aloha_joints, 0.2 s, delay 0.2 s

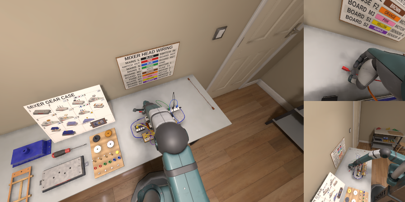R joints -97 68 74 5 27, -56 674 24, -27 -5 -96, 25 96 -12, 2, tips 18 35 107, 18 59 108, 6 43 74. Torso joints 738. Base. Head 82 58. Camera -50 241 855, 7 52 -85, 99 -14 0
[-1.699, 1.193, 1.289, 0.088, 0.477, 0.02, 0.018, 0.035, 0.107, 0.018, 0.059, 0.108, 0.006, 0.043, 0.074, 0.738, 0.000, 0.000, 0.000, 1.432, 1.014]

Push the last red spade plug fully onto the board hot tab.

[-1.703, 1.253, 1.247, 0.067, 0.487, 0.02, 0.017, 0.034, 0.107, 0.017, 0.060, 0.107, 0.006, 0.043, 0.074, 0.738, 0.000, 0.000, 0.000, 1.431, 1.014]
